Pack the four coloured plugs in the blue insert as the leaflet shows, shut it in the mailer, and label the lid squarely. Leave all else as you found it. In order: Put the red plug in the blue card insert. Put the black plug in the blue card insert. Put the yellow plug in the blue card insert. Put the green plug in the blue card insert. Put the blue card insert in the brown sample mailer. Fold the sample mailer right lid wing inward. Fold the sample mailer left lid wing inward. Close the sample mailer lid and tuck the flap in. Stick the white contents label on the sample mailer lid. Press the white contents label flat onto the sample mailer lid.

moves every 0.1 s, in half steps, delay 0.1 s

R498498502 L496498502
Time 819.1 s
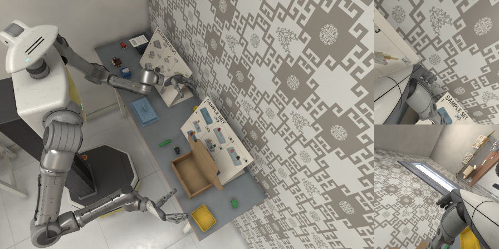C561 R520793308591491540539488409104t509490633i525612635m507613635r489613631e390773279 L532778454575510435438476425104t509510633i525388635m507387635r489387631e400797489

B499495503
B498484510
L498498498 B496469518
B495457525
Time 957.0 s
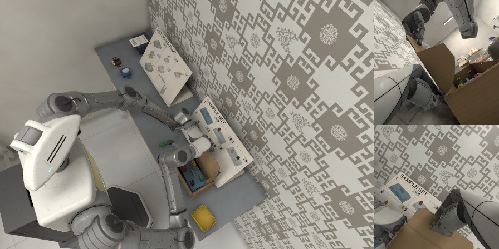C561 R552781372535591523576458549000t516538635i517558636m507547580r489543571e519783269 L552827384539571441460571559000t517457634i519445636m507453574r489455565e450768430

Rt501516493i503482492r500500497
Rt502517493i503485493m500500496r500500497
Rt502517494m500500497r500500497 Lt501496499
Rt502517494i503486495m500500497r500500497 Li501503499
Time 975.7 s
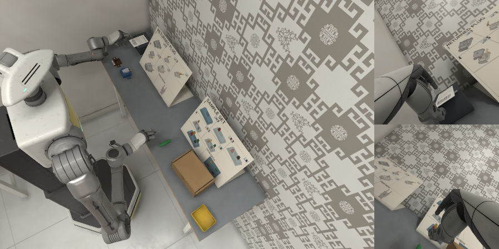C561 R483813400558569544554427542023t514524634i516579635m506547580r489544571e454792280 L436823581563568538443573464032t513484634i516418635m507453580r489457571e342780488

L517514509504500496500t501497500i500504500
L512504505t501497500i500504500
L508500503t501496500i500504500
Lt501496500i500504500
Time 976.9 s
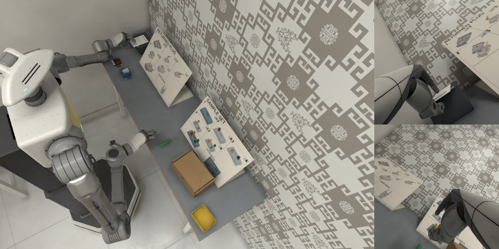C561 R483813400558569544554427542023t514524634i516579635m506547580r489544571e454792280 L441827585566564540445577467014t515473634i516432635m507453580r489457571e352781490

Lt501497500i501505500
Lt500497500i500505500
Lt501497500i501505500
Lt501496500i501505500
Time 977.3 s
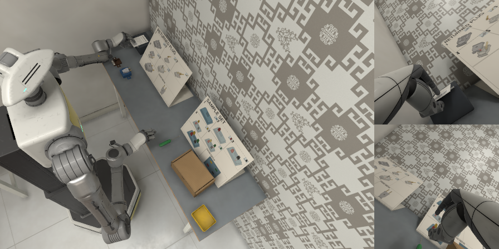C561 R483813400558569544554427542023t514524634i516579635m506547580r489544571e454792280 L441827585566564540445577467008t515469634i517438636m507453580r489457571e352781490

Li501505500
Lt500497501i500504500
Lt501497501i500501500
Lt501496500
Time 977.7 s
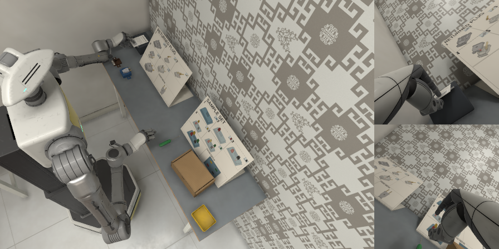C561 R483813400558569544554427542023t514524634i516579635m506547580r489544571e454792280 L441827585566564540445577467002t516466634i518443636m507453580r489457571e352781490

Lt501493500
Lt501492500
Lt501494498i501506498
Lt501490497i501510497m500500498r500500498
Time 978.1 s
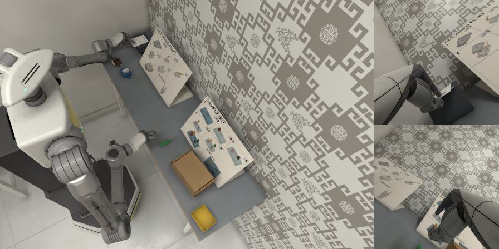C561 R483813400558569544554427542023t514524634i516579635m506547580r489544571e454792280 L440827584565564540445577466000t516465636i518444636m507453580r489457571e352781490

Lt501491497m500500496r500500497
Lt501490497r500500497
L500498498t501491497m500500497r500500497
L500494498t501491497m500500497r500500497
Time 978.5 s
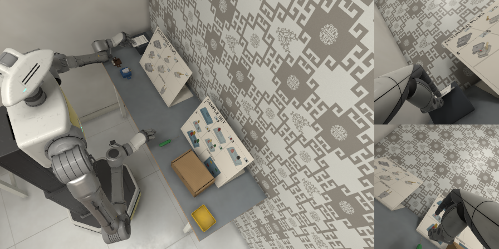C561 R483813400558569544554427542023t514524634i516579635m506547580r489544571e454792280 L441827585566564540446577467000t516464635i518445635m507453577r489457569e352781490

L500490496t501491497i502510496m500500497r500499497
L498486496t501490497i502511496m500500497r500499497
L498486496t500490497i502512495m500500497r500499497
L496488494t500491497i502512495m500500497r500499497
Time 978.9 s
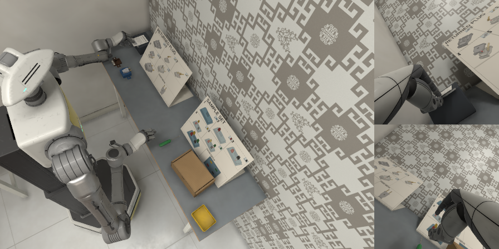C561 R483813400558569544554427542023t514524634i516579635m506547580r489544571e454792280 L441825585566564540446577467000t517461634i518446635m507453573r489456565e351781490

L496492494t500492497m500500497
Lt500492498m500499497r500499498
Lt500491498i502511496r500499498
Lt500491498
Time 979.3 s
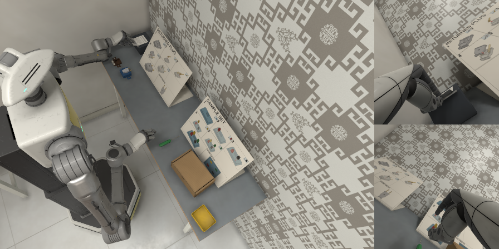C561 R483813400558569544554427542023t514524634i516579635m506547580r489544571e454792280 L441824584566564540445577467000t517460633i518447635m507452569r489455562e350781489

L500496498t500491497r500499499
Lt500491497
Lt500490497
L496496496t500490497
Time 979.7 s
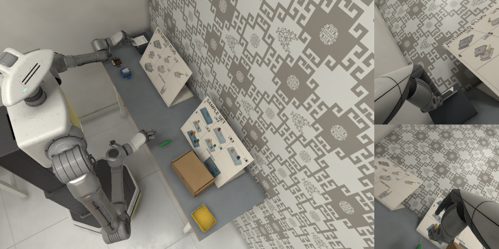C561 R483813400558569544554427542023t514524634i516579635m506547580r489544571e454792280 L441824584566564540445577467000t517461634i519448635m507452568r489453560e350781489

L494492494t500490497
L490486493t500490496
L485478489t500490496
L483470487t500491497
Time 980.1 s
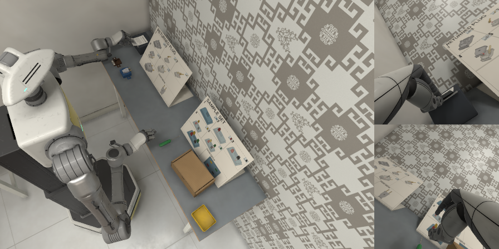C561 R484813400558569544554427542023t514524634i516579635m506547580r489544571e454792280 L440823584565564540445577467000t517460634i519448634m507452568r489453560e348781489

L483462487t500491497
L483454487t500490497
L481446483t500490497i501508497
L478436474t500490497
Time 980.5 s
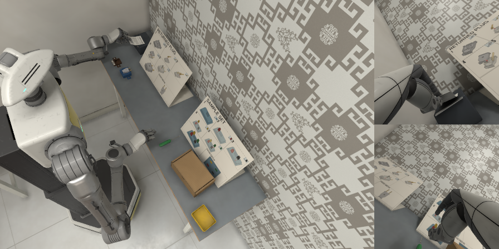C561 R483813400558569544554427542023t514524634i516579635m506547580r489544571e454792280 L436816582565564540445577466000t517461634i519449634m507452568r489453560e340779487

L473434462t500490497
L468434448t500490497
L466444439t500490497
L468454440t500490497
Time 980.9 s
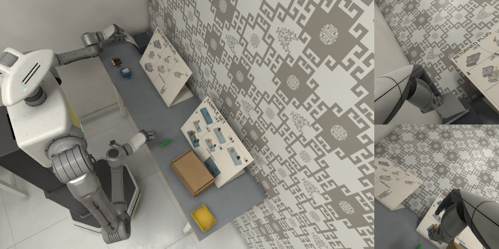C561 R483813400558569544554427542023t514524634i516579635m506547580r489544571e454792280 L431803574565564540445577466000t517461634i519449634m507452568r489453560e328777482

L474468448500500498500t500490497
L481480461t500490497
L490490475t500490497
Lt500490497
